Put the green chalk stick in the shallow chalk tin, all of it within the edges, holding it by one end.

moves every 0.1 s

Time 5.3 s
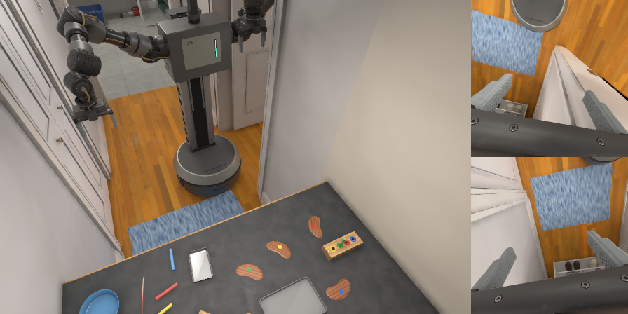C547 R361681457500600500589500546110e345599517 L519648572500600500589500546110e563582618

R500500500500500500460
R509500506497501499460 L492495498e491492501
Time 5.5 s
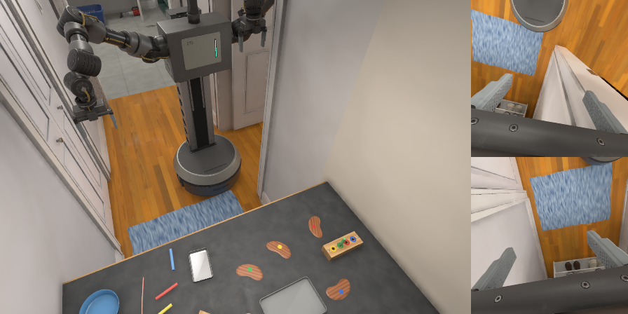C547 R362681457500600500589500546103e345599517 L519648572500600500589500546110e563582618

R524499515492501497460 L479487493e476481502
R537498523487502494460 L467478490e461472504
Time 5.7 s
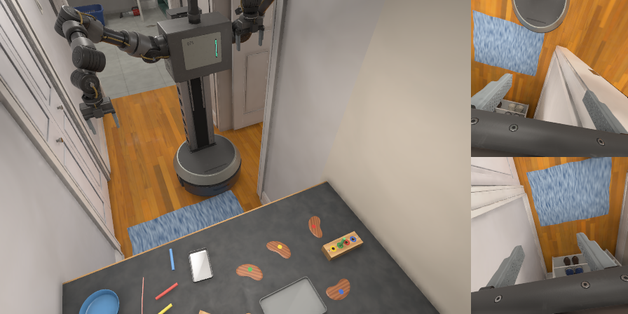C547 R368681461502600493589501545074e341599521 L514644570500600500589500546110e559578618

R542497528484502493460 L460474489e454471505
R546497529483502492471 L458473487e454476499
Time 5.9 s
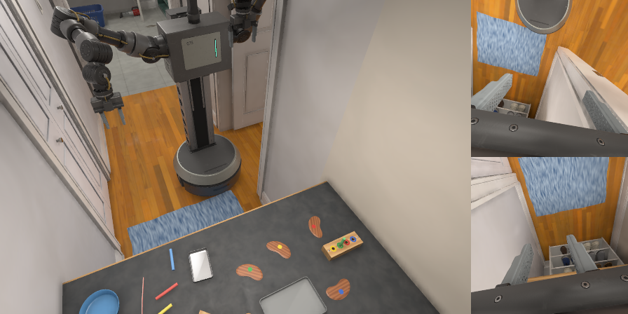C547 R377680467507598480590502543045e333601525 L505639567500600500589500546110e549572619

R549497529483502492500 L459473485e456482493
R550498528483503493500 L461474485
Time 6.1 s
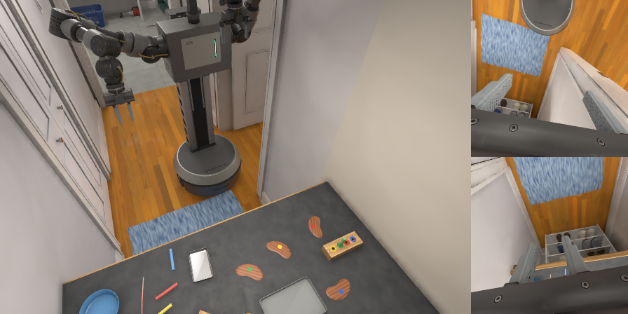C547 R387680473512594468591502541038e329603528 L496633564500600500589500546110e540568617

R549497529484502493500 L460474485
R540497525487501493500 L465478488e456488499
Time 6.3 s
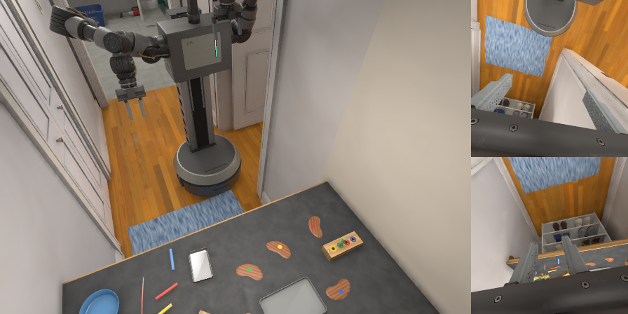C547 R397679479516589457592503540038e330601529 L488628561500600500589500546110e530565615

R527498518491501495500 L473483492e464491504
R517499512494501497500 L480487494
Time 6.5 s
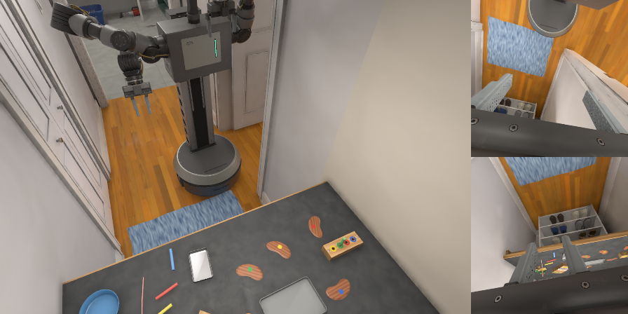C547 R401679482518586452592503538038e333598529 L483624560500600500589500546110e521563616

R519500510495499498500e525470508 L483488494
R516500508496500498500e544445525 L483488493
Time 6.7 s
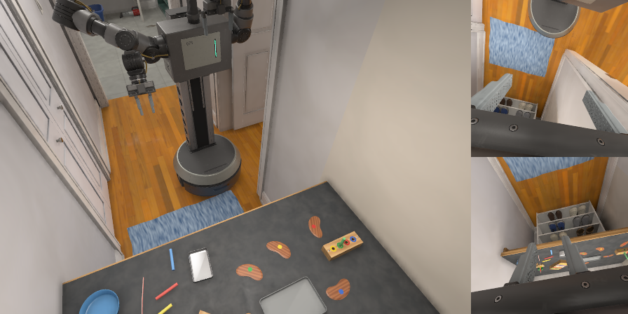C547 R405679484519584449592503539038e338593530 L479622558500600500589500546110e516562616

R508498505497501498500e538454526 L480486492
L478484493
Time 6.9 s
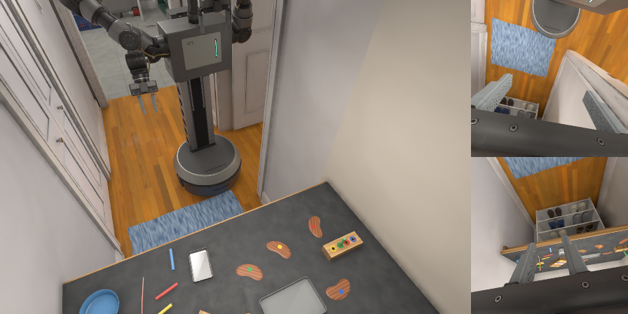C547 R407678485519582447593503538038e347582536 L476619556500600500589500546110e510562616

L481489495
hold
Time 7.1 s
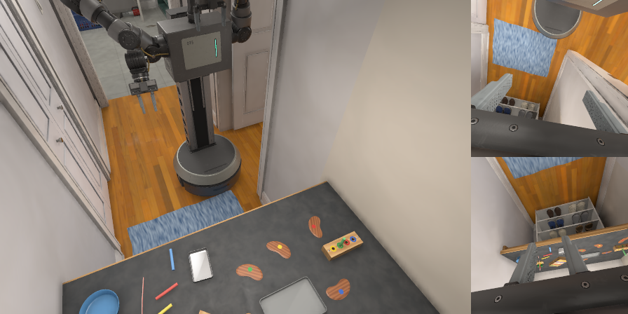C547 R406678485520582447593502538038e347581536 L471617556500600500589500546110e504561617

hold
L504500500
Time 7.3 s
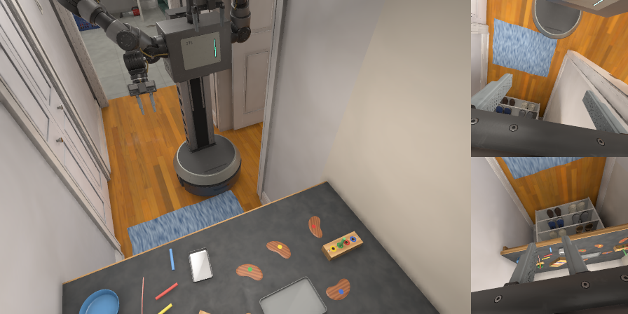C547 R406679484520583447593502538038e347581536 L471617555500600500589500546110e503561617

hold
hold
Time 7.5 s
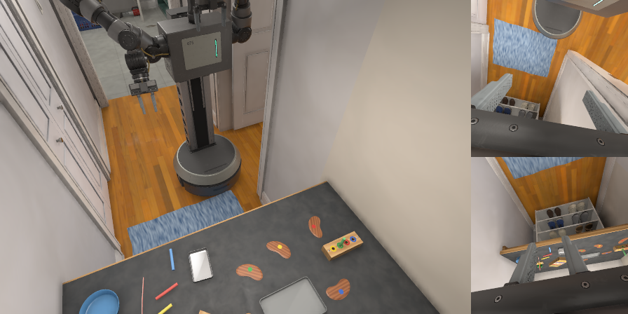C547 R407678485520583447593502538038e347581536 L472617556500600500589500546110e503561617

hold
L497500500
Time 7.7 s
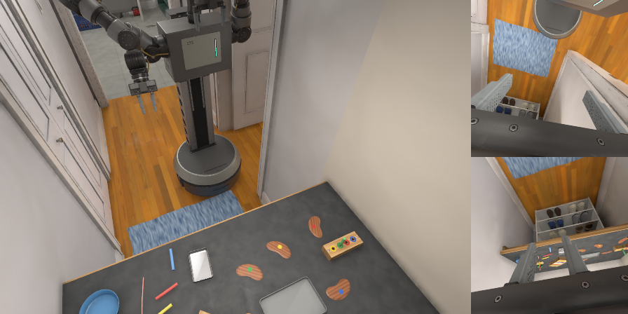C547 R406679485520582447593502538038e347581536 L471617556500600500589500546110e504561617

L499500500
hold
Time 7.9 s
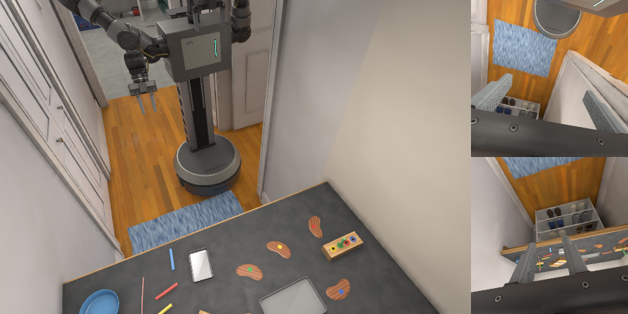C547 R406679484520583447593502538038e347581536 L471617555500600500589500546110e503561617

hold
hold
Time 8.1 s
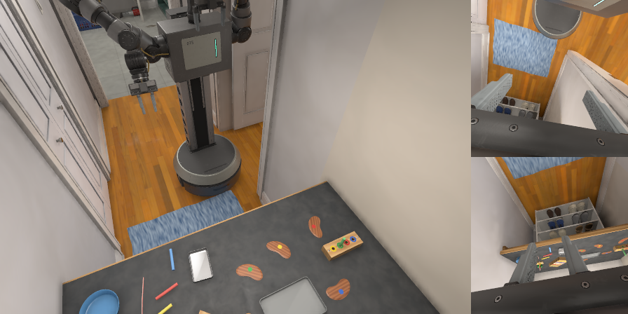C547 R406678485520583447593502538038e347581536 L472617556500600500589500546110e503561617

hold
B501500498
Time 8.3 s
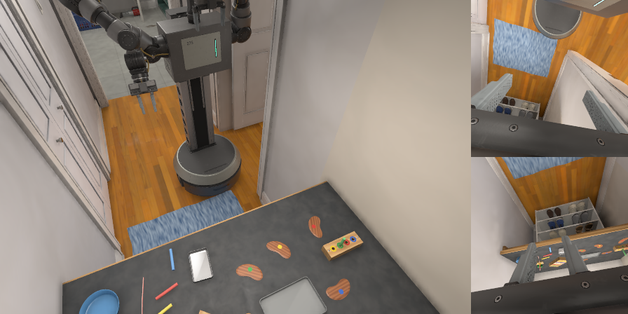C547 R406679484520583447593502538038e347581536 L471617556500600500589500546110e503561617

B503500492
B507500482
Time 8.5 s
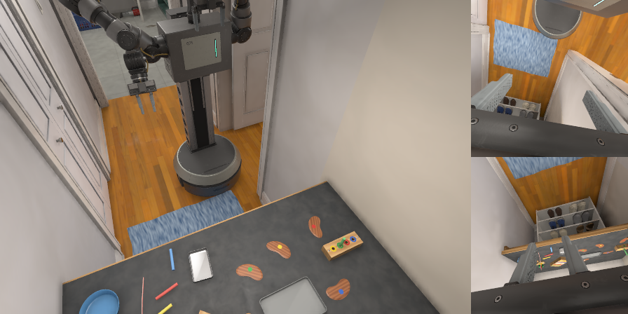C547 R404678484519582447593502536038e346581537 L471617555500600500590500545110e504561616

B511500472
Re507494504 B514500463
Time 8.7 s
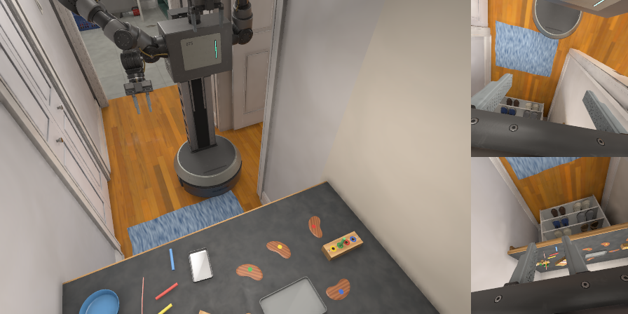C547 R399678484517582446595502532038e344581538 L469617551500600500591500540110e504561612

R499501499 L499500498 B517499454
L499500499 B520499446
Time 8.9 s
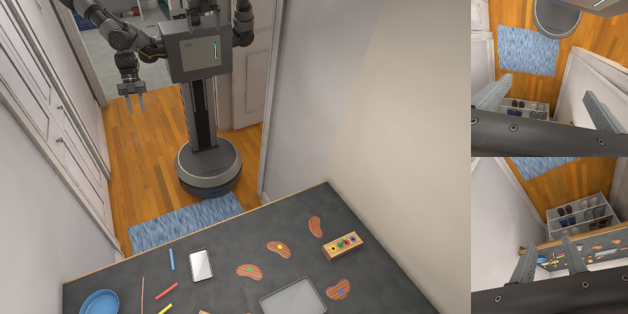C547 R390679484512583445597502525038e342580543 L464617545500600500594500534110e504561604

R499499500e504496503 B523499440
R498500500500501500500e506495503 B526498435
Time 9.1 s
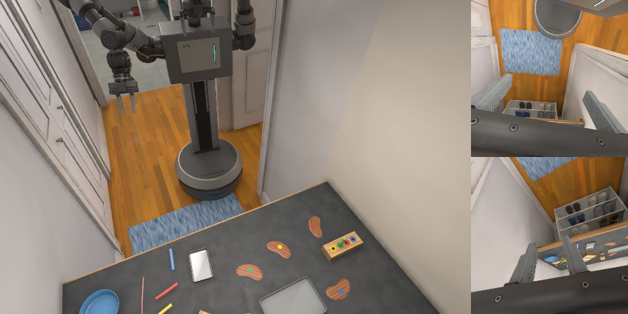C547 R379678484507582444599502516038e337579547 L459617539500600500597500525110e504561594

Re505496502 B528498427
B529498425
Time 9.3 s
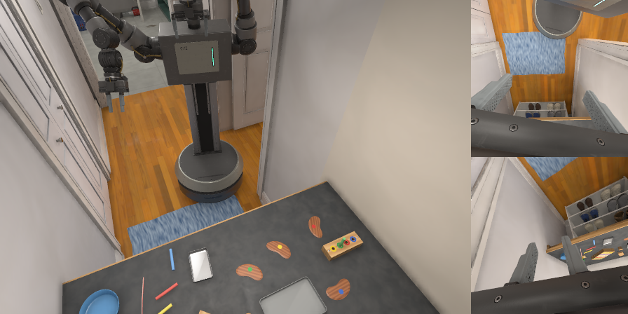C547 R366678486501583444600502504038e333578554 L452617531500600500599500514110e503561582

B530498422
Re503498501 B532498419
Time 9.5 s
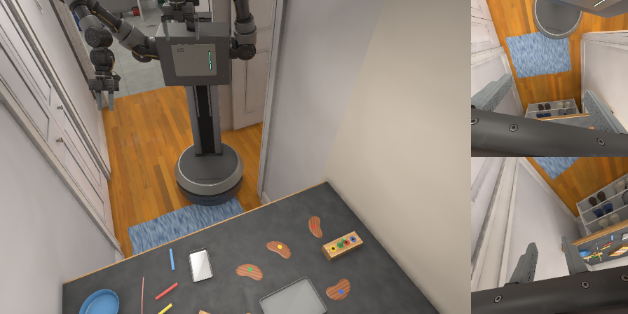C547 R353678490494583444600502492038e328578561 L443617525500600500600500502110e500561569

B532498418
B532497418
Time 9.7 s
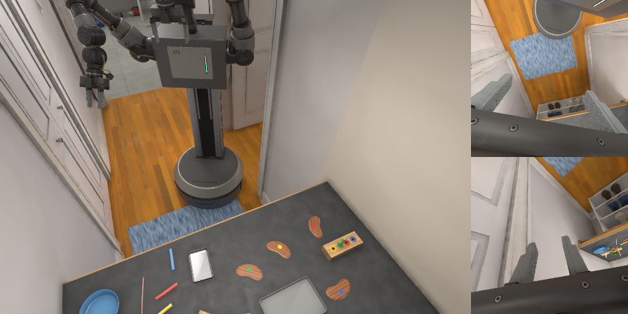C547 R339679495487583445598502480038e324578569 L433617518500600500599500490110e495562556

B531497419
B530498423
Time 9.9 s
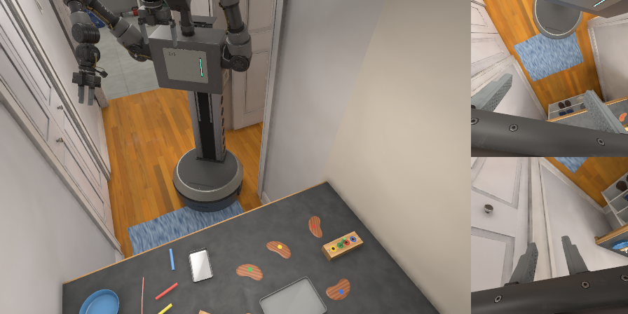C547 R326679502480583447595502468038e321578578 L422617514500600500597500477110e488562543

B528498427
B527498430
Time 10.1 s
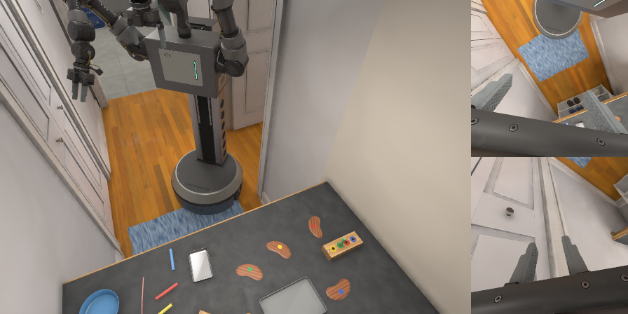C547 R316679510475583449591502458038e318578585 L413617511500600500594500467110e481562533

B525498435
B523498443
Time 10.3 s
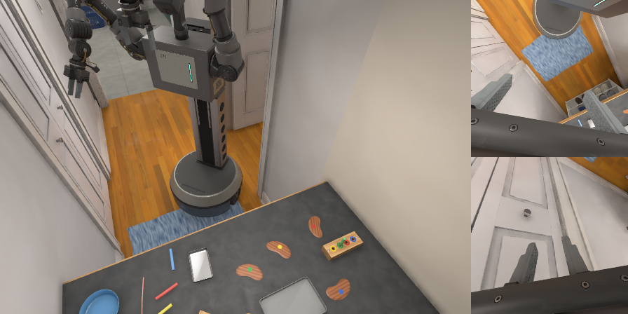C547 R308679517470583452586502450038e317578593 L404617509500600500591500458110e474562524

Re496503501 B520499450
B516499458
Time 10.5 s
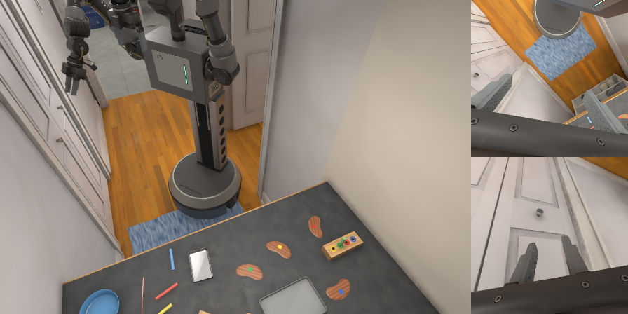C547 R302679523467583454583502444038e316578599 L397617508500600500588500452110e468562518

R501500500e495504501 B513499466
Re495504501 B510499474
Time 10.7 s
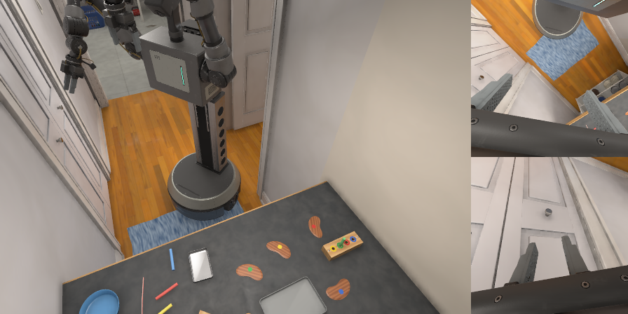C547 R298679527465583456580502440038e315579603 L393617508500600500585500448110e463562514

R501499499 B506499484
R501499499e492506502 L502500500
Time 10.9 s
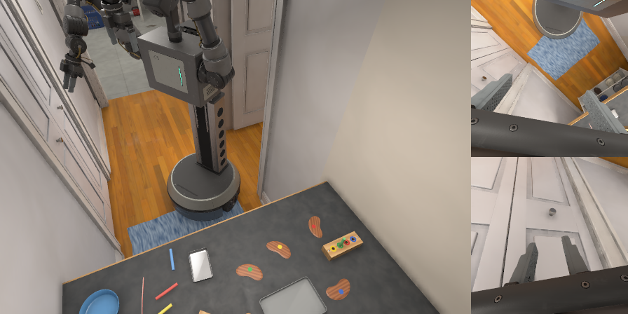C547 R297679529464583457579502438038e314580605 L391617508500600500584500446110e461561512

Re493506503 B501499501
R501499500500499500500 L502499500 B502499507
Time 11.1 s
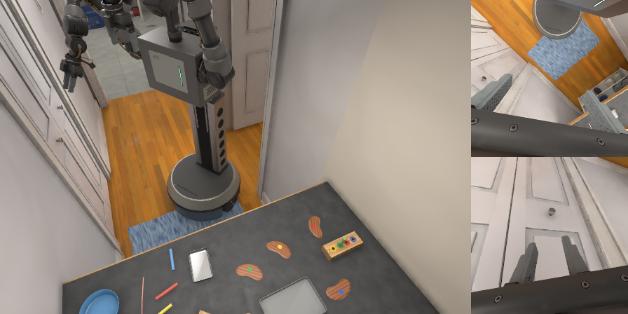C547 R297678528464582456579502439038e312581606 L392617508500600500584500446110e461561511

B503499513
B503499520
